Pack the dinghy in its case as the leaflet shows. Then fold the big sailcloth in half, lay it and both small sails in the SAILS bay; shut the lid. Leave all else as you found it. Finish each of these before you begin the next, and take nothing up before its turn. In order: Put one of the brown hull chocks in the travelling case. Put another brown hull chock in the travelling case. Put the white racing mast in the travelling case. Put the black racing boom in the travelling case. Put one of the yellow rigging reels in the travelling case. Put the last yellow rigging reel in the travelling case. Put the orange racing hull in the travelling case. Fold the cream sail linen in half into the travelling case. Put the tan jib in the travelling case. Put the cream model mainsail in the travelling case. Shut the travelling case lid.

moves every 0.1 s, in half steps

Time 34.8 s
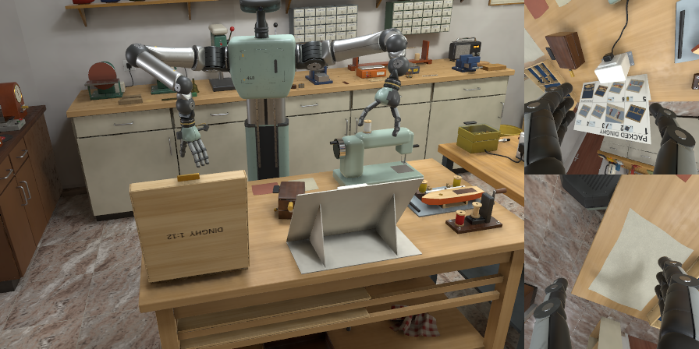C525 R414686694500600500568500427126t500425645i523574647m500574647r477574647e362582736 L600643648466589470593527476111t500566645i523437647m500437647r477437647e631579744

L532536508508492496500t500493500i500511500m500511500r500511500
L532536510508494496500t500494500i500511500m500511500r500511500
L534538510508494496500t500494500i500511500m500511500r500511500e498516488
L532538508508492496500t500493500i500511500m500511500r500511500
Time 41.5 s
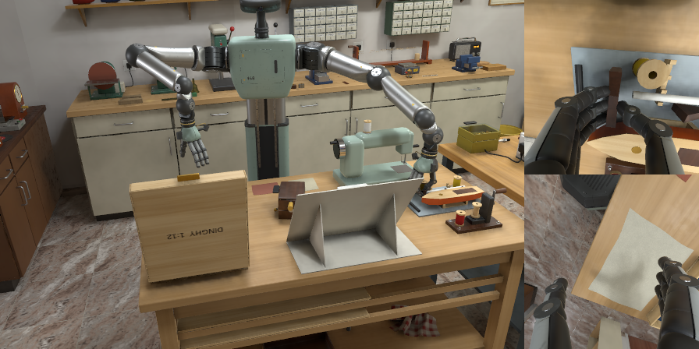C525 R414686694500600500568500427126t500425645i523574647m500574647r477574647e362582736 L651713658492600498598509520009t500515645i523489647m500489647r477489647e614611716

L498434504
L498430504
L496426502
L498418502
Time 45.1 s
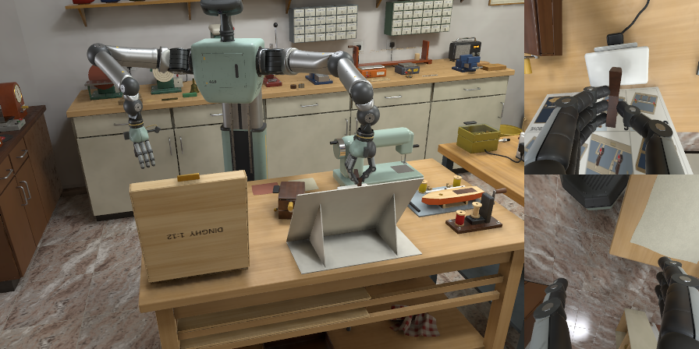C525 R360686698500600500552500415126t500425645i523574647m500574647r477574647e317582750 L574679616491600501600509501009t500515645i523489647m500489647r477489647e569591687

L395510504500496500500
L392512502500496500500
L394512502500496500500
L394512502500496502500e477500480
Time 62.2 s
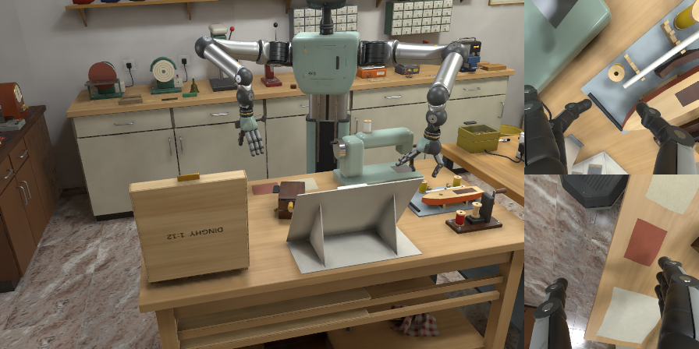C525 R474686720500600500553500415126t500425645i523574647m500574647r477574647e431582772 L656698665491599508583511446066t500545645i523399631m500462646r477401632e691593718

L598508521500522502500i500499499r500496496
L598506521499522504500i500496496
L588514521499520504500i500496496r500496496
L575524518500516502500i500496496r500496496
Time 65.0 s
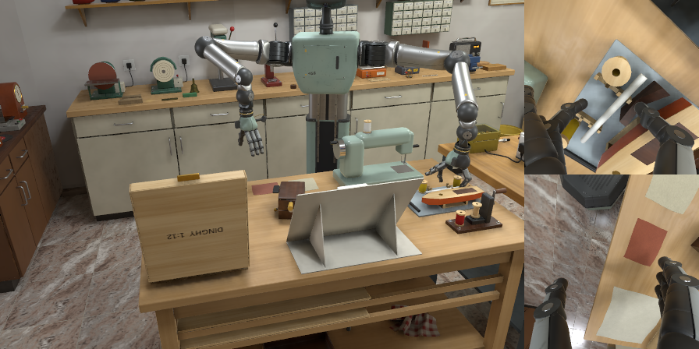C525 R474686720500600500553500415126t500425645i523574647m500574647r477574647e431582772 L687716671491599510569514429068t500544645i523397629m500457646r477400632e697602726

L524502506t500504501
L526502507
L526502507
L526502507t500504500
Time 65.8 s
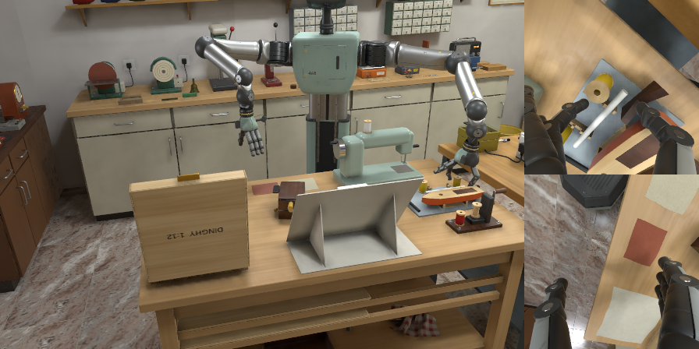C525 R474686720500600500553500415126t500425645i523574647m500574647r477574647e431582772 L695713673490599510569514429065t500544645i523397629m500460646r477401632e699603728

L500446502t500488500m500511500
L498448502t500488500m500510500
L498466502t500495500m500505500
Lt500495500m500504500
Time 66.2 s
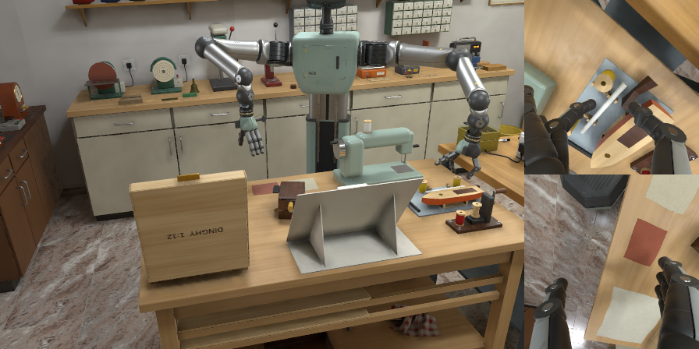C525 R474686720500600500553500415126t500425645i523574647m500574647r477574647e431582772 L695705673490599510569514429046t500533645i523397629m500470646r477401632e701600731

Lt500497499i500501501m500504499
Lt500491498i500504503m500512497r500499499
L502498502500504498500t500497500i500500501m500502500r500496497
L516494497498522492500t500496500m500503501
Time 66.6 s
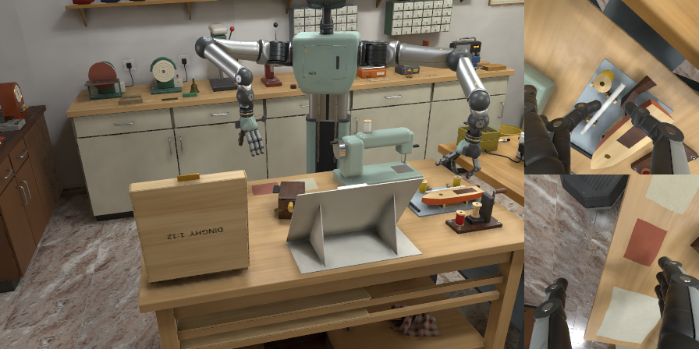C525 R474686720500600500553500415126t500425645i523574647m500574647r477574647e431582772 L696705672492599510567513427034t500528644i523399630m500477645r477401633e700600731

L528492488499540486500t500497501m500501502
L532492486501546484500t500496501m500503501
L531492484503546483500t500496500
L530494486503546483500t500496499i500501501m500506498
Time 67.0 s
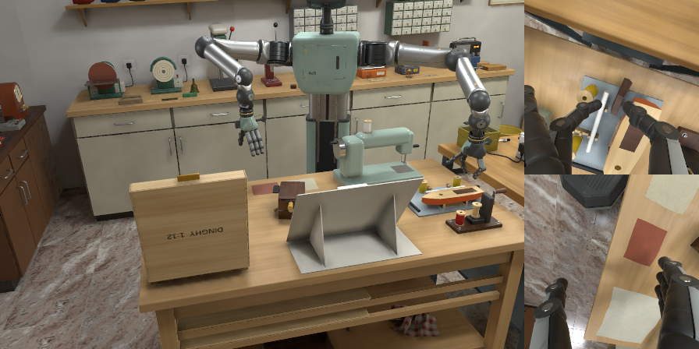C525 R474686720500600500553500415126t500425645i523574647m500574647r477574647e431582772 L703703669505599512542508410029t500525645i523398629m500478647r477399631e697599726

L528496488505546483500t500499500i500499500m500501500e482492473
L529506490505538487500t500499500r500497498e480494469
L524512489504526491500
L515510495501512494500r500499499
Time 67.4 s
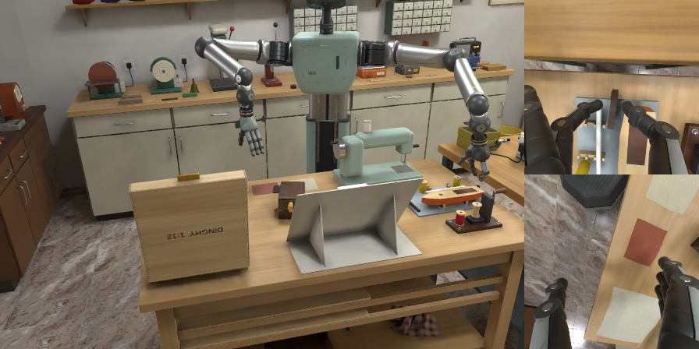C525 R474686720500600500553500415126t500425645i523574647m500574647r477574647e431582772 L710705666519597512515509402026t500523645i523398630m500480647r477398629e694598721

Lr500499499
hold
L498498502500500500500
L498498502
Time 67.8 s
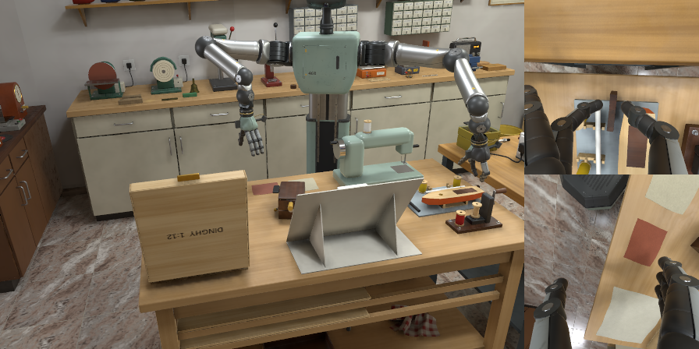C525 R474686720500600500553500415126t500425645i523574647m500574647r477574647e431582772 L711705666519597512515509401026t500523645i523398630m500480647r477397629e694599721

L498502502
L499518504
L499534506
L499536504
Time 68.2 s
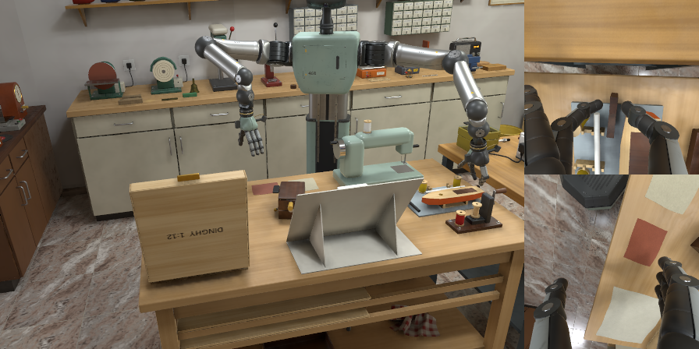C525 R474686720500600500553500415126t500425645i523574647m500574647r477574647e431582772 L711711666520597512515509402026t500523645i523398630m500479647r477397629e693600720

L498532502e491524494
L498530502
L499526504
L498514502
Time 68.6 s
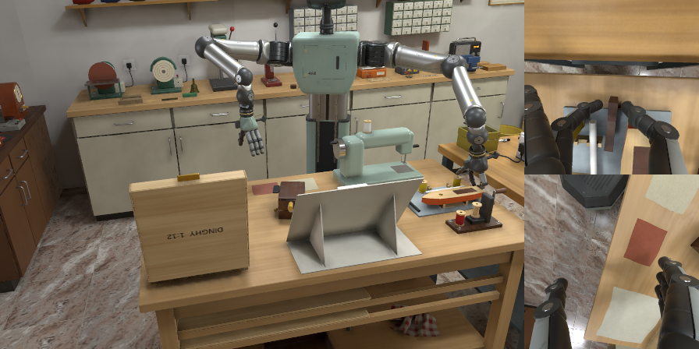C525 R474686720500600500553500415126t500425645i523574647m500574647r477574647e431582772 L711717666520597512515509402026t500523645i523398630m500479647r477397629e691605719

hold
hold
Lt500499500i500499499m500502500
Lt500495500m500505500
hold
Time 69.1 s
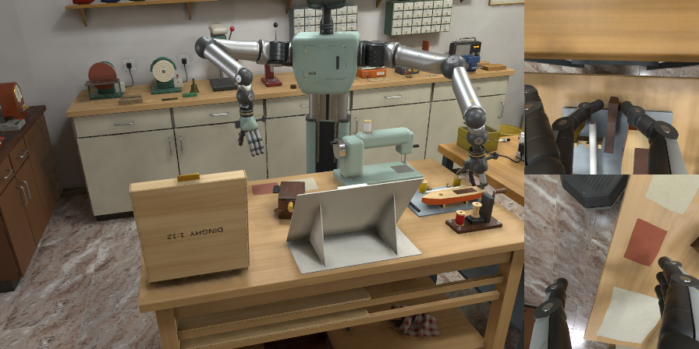C525 R474686720500600500553500415126t500425645i523574647m500574647r477574647e431582772 L711717666520597512515509401021t500521645i523399630m500482647r477397629e691605718

Lm500505500
Lt500495500m500505500
Lm500505500
Lt500496500m500505500
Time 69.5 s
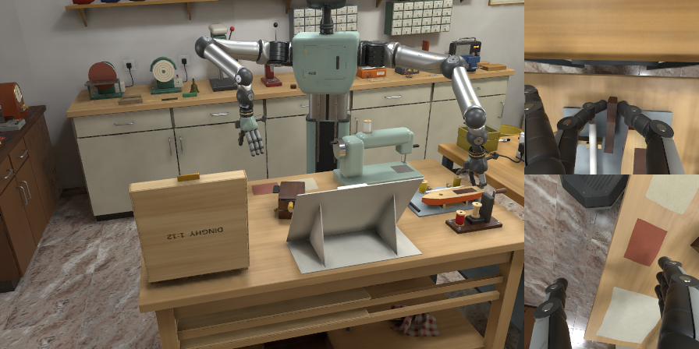C525 R474686720500600500553500415126t500425645i523574647m500574647r477574647e431582772 L711717666519597512515509401012t500517645i523399631m500487647r477397629e691605718

Lt500498500m500502500
Lt500495498i500500499m500509496r500502502
Lt500488495i500503502m500519491r500506505
Lt500484492i500506505m500525486
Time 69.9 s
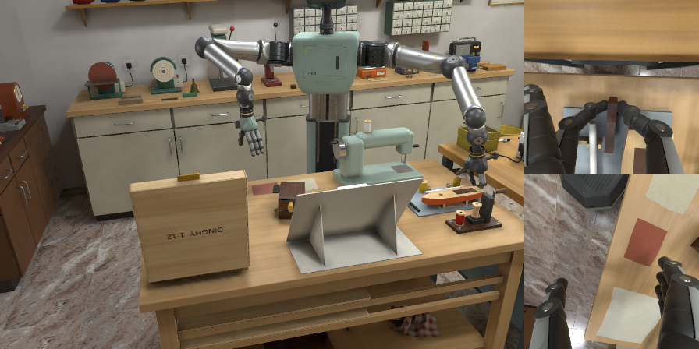C525 R474686720500600500553500415126t500425645i523574647m500574647r477574647e431582772 L711717666519597512515509401009t500516645i523403634m500489646r477400632e691605718

Li500506505m500524488r500506505
Lt500484493i500505503r500506505
Li500504502r500506505
Li500503502m500524488r500507505
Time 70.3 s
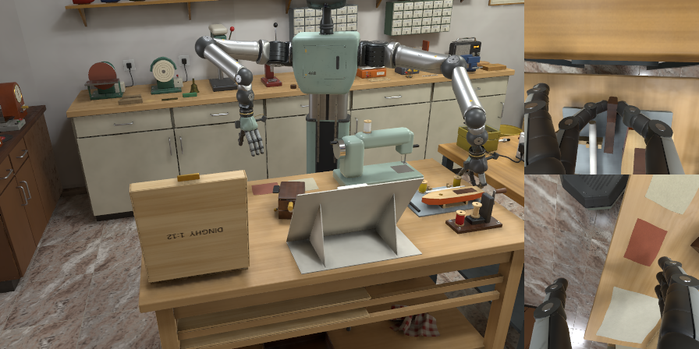C525 R474686720500600500553500415126t500425645i523574647m500574647r477574647e431582772 L711717666520597512515509401008t500515644i523410639m500489646r477407637e691605718

L498492502i500507504
L498468502
L498442502i500505503r500504502
L498430502i500504502r500504502
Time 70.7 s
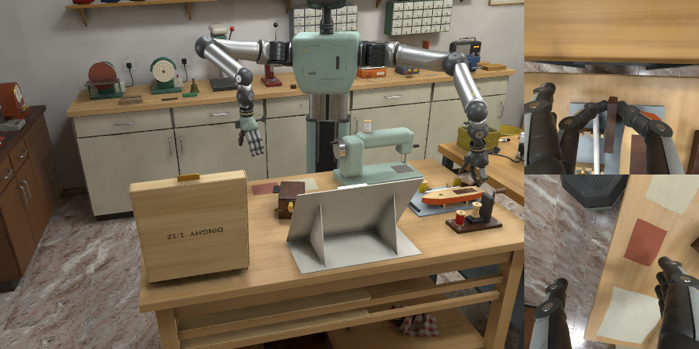C525 R474686720500600500553500415126t500425645i523574647m500574647r477574647e431582772 L710711666519597512515509401008t500515644i523416642m500489646r477412640e693602721

L493428505i500504502r500504503
L476426515i500503501r500505503
L460428522i500503501r500503502
L452436526i500503501r500499499
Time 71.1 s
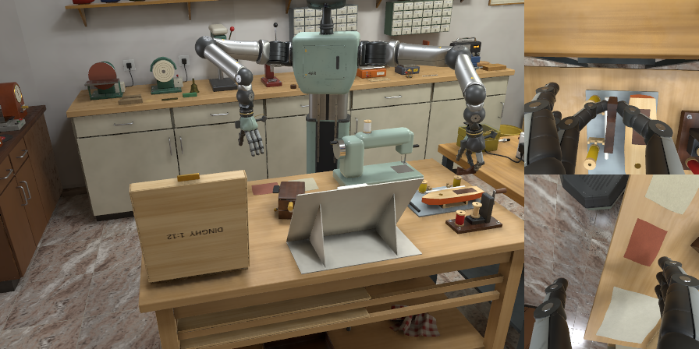C525 R474686720500600500553500415126t500425645i523574647m500574647r477574647e431582772 L705696669519597512515509401008t500515644i523420644m500489646r477417644e698597727

L450446526i500503501r500499499e507476515
L458458525e501466506
L476476515r500502501e498478498
Le497492496
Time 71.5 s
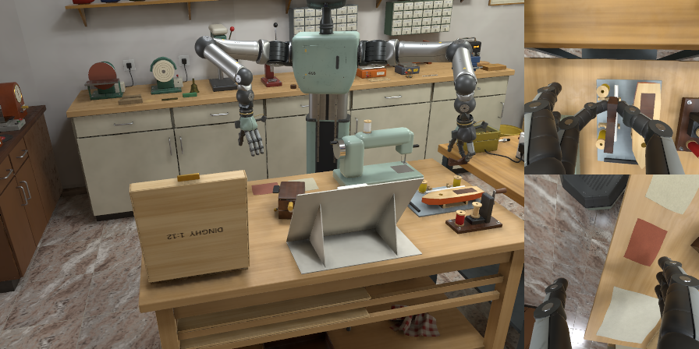C525 R474686720500600500553500415126t500425645i523574647m500574647r477574647e431582772 L697687673519597512515509401008t500515644i523422645m500489646r477417643e700592730

Lr500503501
hold
hold
Lr500503501
B501498500
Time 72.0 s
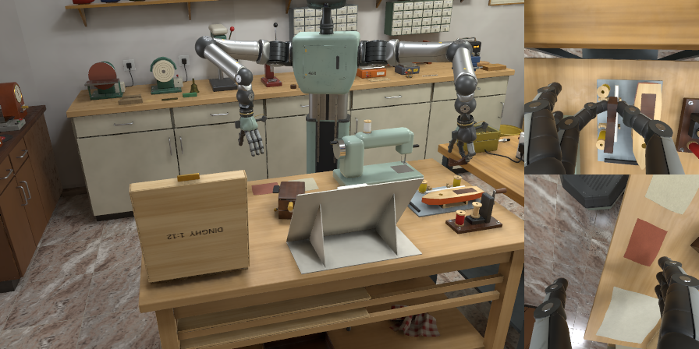C525 R474686720500600500553500415126t500425645i523574647m500574647r477574647e431582772 L697688673519597512515509402008t500515644i523422645m500489646r477420644e700592730

B504493500
B507485500
B510478500
L490494502500500498500 B513472500
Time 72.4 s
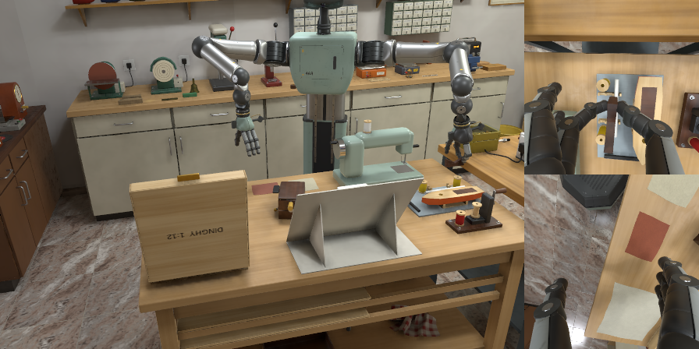C525 R469686719500600500553500415126t500425645i523574647m500574647r477574647e424582770 L691688672519597512515509402008t500515644i523422645m500489646r477422645e693592728

B516466499
L498496502 B519460499
B522455500
B524450500
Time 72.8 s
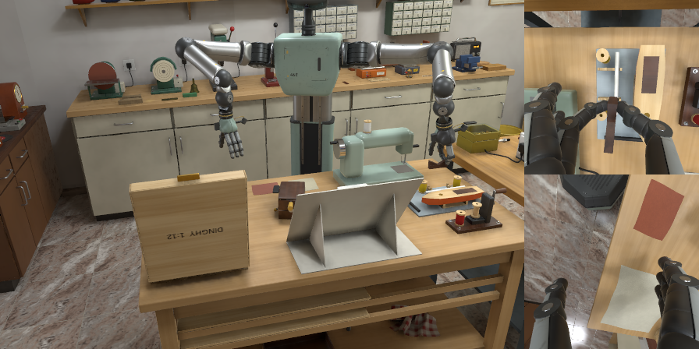C525 R449686715500600500553500415126t500425645i523574647m500574647r477574647e406582766 L672687668519597512515509402008t500515644i523422645m500489646r477422645e674592724

B525446500
B527443500
B528440500
B529438499
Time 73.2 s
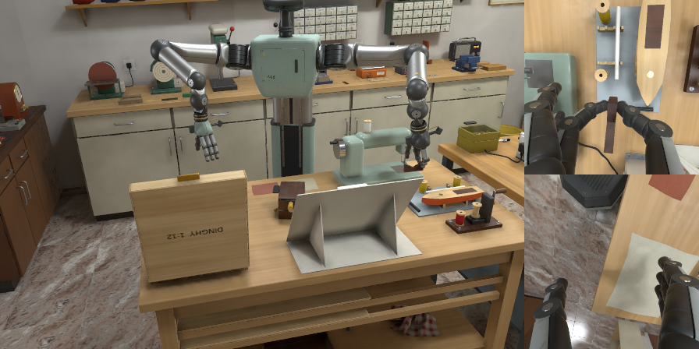C525 R426686710500600500553500415126t500425645i523574647m500574647r477574647e378582761 L649687663519597512515509402008t500515644i523422645m500489646r477422645e647592719

B530437499
B530437500
B530437500
B530438499
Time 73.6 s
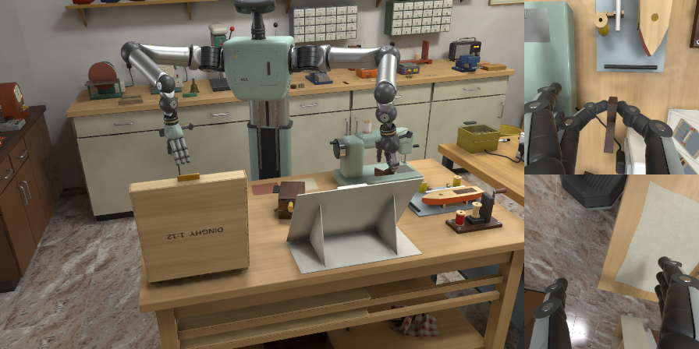C525 R395686703500600500553500415126t500425645i523574647m500574647r477574647e348582754 L618687656520597512515509402008t500515644i523422645m500489646r477422645e617592712

B529440499
B527443500
B526445500
B524449500
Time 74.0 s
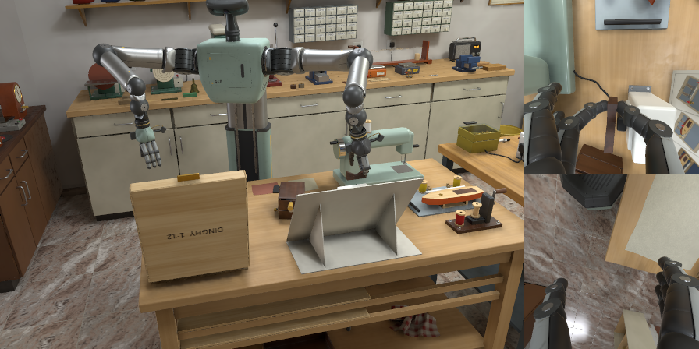C525 R363686697500600500553500415126t500425645i523574647m500574647r477574647e320582749 L586687649520597512514509401008t500515644i523422645m500489646r477422645e589592706

B521454500
B519459500
B517464499
B514471499
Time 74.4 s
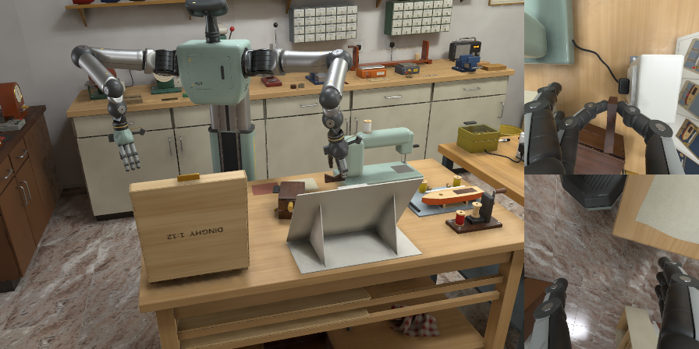C525 R343686693500600500553500415126t500425645i523574647m500574647r477574647e300582745 L566687645520597512514509401008t500515644i523422645m500489646r477422645e569592702

B511477500
B508484500
B505490500
hold
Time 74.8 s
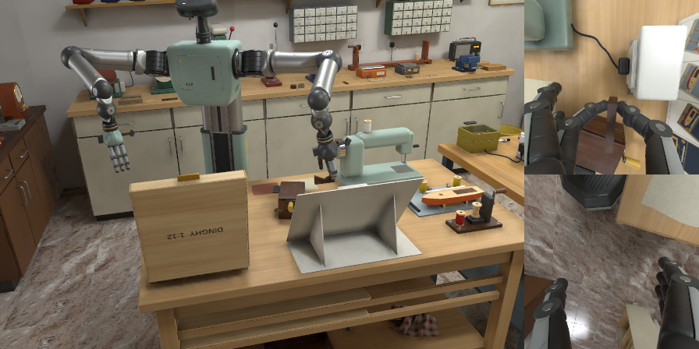C525 R335686691501600500553500415126t500425645i523574647m500574647r477574647e292582743 L557687643520597512514509401008t500515644i523422645m500489646r477422645e560592700

hold
L457500490498514502500 B500500500
L412500479499526504500
L390498473501530504500
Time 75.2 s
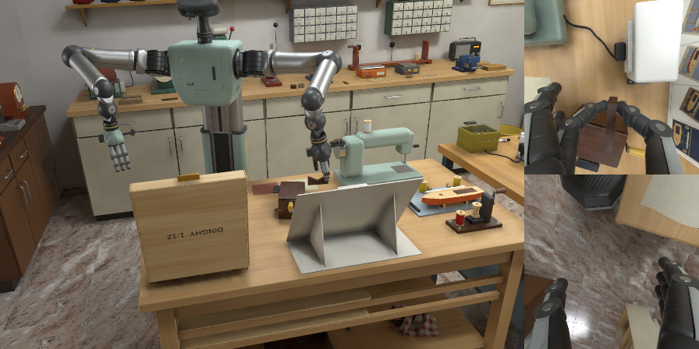C525 R335686691500600500553500415126t500425645i523574647m500574647r477574647e291582743 L551688641519598510507508401008t500515644i523422645m500489646r477422645e558591696

L390498473501532504500
L393500477499532504500e460484453
L398500478499532504500e453484450
L397498476499532504500e449488449
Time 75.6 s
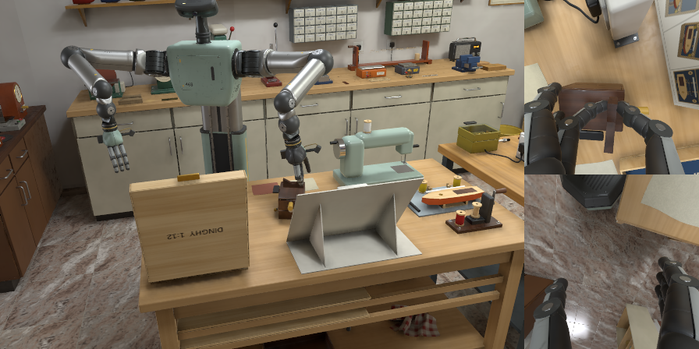C525 R335686691500600500553500415126t500425645i523574647m500574647r477574647e291582743 L524688634519598505480508402008t500515644i523422645m500489646r477422645e548588685

L397500476499530504500e445490450
L397500476498530502500
L397500474498532502500
L395500475498532502500
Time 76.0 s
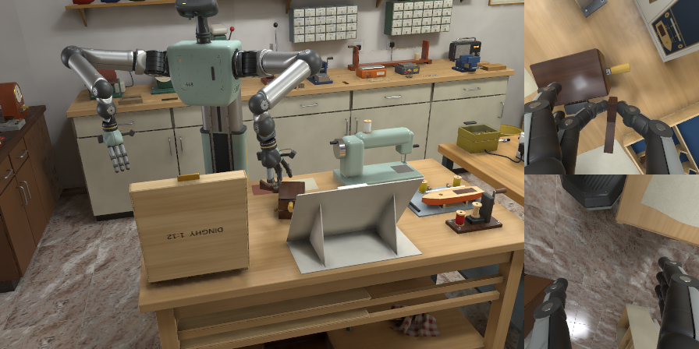C525 R335686691500600500553500415126t500425645i523574647m500574647r477574647e291582743 L502688627517598500457507410008t500515644i523422645m500489646r477422645e535586674

L398500478498530502500
L397500476496532503500
L397500476496532503500e421496463
L397498476498530500500e416494466
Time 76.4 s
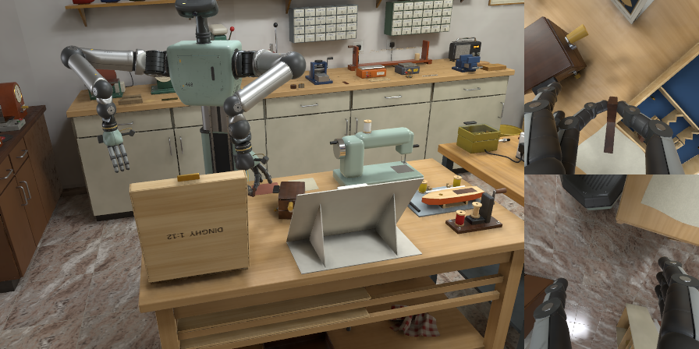C525 R335686691500600500553500415126t500425645i523574647m500574647r477574647e291582743 L479689621515599494437505423008t500515644i523422645m500489646r477422645e519585666

L399500476498530500500e410500469
L399502476498532498500
L399502476496532499500
L399504476496532501500
